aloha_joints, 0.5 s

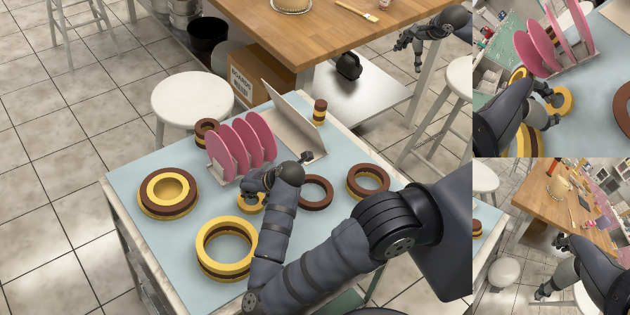R joints 85 43 -70 87 -119 79 -138, 660 -230 262, 0 0 -100, 100 0 0, 96, tips 15 -12 123, 21 106 124, 4 106 125, -13 107 122, -28 104 102. L joints 0 44 -7 131 16 -95 56, 434 336 66, 1 0 -100, -87 -49 -1, 29, tips 15 -25 124, 24 -69 125, 6 -69 125, -10 -41 66, -22 -40 58. Torso joints 684. Base. Camera -323 652 1128, 64 -21 -74, -31 -95 0
[0.004, 0.767, -0.129, 2.291, 0.275, -1.658, 0.976, 0.30, 0.015, -0.025, 0.124, 0.024, -0.069, 0.125, 0.006, -0.069, 0.125, -0.010, -0.041, 0.066, -0.022, -0.040, 0.058, 1.485, 0.743, -1.216, 1.521, -2.085, 1.380, -2.410, 1.00, 0.015, -0.012, 0.123, 0.021, 0.106, 0.124, 0.004, 0.106, 0.125, -0.013, 0.107, 0.122, -0.028, 0.104, 0.102, 0.684, 0.000, 0.000, 0.000]

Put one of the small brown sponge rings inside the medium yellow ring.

[0.445, 0.733, -0.214, 2.230, 0.321, -1.997, 0.982, 0.30, 0.015, -0.024, 0.124, 0.024, -0.069, 0.125, 0.006, -0.068, 0.125, -0.010, -0.041, 0.065, -0.022, -0.039, 0.059, 1.486, 0.742, -1.215, 1.519, -2.084, 1.382, -2.411, 1.00, 0.015, -0.012, 0.123, 0.021, 0.106, 0.124, 0.004, 0.106, 0.125, -0.013, 0.107, 0.122, -0.028, 0.104, 0.102, 0.683, 0.000, 0.000, 0.000]
